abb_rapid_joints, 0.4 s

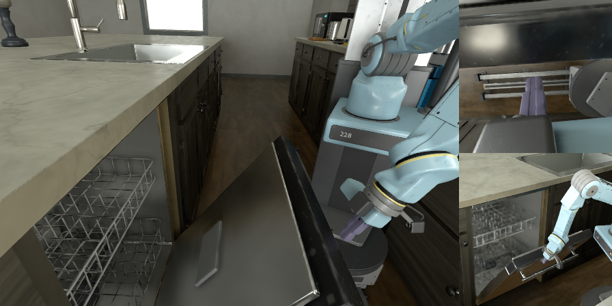R joints -28 59 -20 122 67 -9 10, 492 8 663, 18 -38 -91, -82 -57 7, 0. Torso joints 458. Camera 920 -39 1033, -77 -42 -47, -49 87 3
MoveAbsJ [-28.0,59.1,-20.2,122.3,67.1,-9.2,9.6], vmax, fine, tool0;
g_MoveTo 0.0;
Set_torso [457.9];

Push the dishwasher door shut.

MoveAbsJ [-31.7,66.1,-27.5,114.4,74.5,-5.3,10.0], vmax, fine, tool0;
